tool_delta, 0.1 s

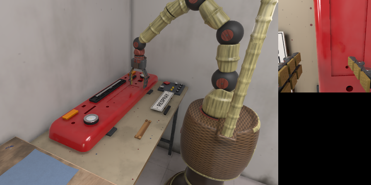R 11 526 1152, 0 100 0, -90 0 43, 94. Base. Camera 1471, 2 46 89, 100 -3 0

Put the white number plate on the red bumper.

R475454508501499500499
